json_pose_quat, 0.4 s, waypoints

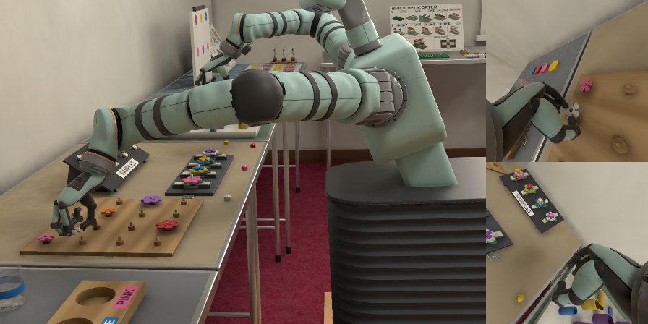R 548 -265 152, 0 0 -100, 98 18 0, 17, tips 14 18 90, 14 60 91, 6 36 62. L 669 474 28, 0 0 -100, -53 -85 0, 9, tips 14 -23 91, 15 -53 92, 5 -37 54. Base. Camera 206 1478 453, 15 -95 -28, -99 -14 -4
{"right": {"position": [0.548, -0.265, 0.152], "rotation": [0.001, 0.642, 0.767, 0.000], "gripper": 0.017, "thumb": [0.014, 0.018, 0.090], "index": [0.014, 0.060, 0.091], "middle": [0.006, 0.036, 0.062]}, "left": {"position": [0.669, 0.474, 0.028], "rotation": [0.000, -0.962, 0.275, -0.002], "gripper": 0.009, "thumb": [0.014, -0.023, 0.091], "index": [0.015, -0.053, 0.092], "middle": [0.005, -0.037, 0.054]}, "base": [0.000, 0.000, 0.000]}

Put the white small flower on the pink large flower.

{"right": {"index": [0.014, 0.061, 0.091]}, "left": {"position": [0.654, 0.475, 0.029], "rotation": [-0.001, -0.962, 0.275, -0.001], "gripper": 0.000, "thumb": [0.014, -0.029, 0.089], "index": [0.016, -0.046, 0.089], "middle": [0.005, -0.038, 0.053]}}
